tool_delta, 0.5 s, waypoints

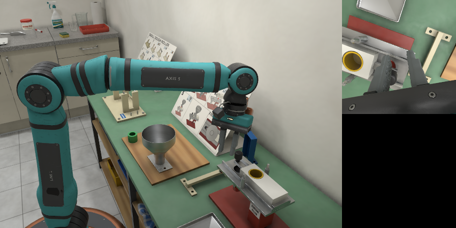R 169 533 694, -12 97 -22, -85 1 52, 26. Camera 755, 0 50 86, 100 1 0

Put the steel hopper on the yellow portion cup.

R478735511491473560501
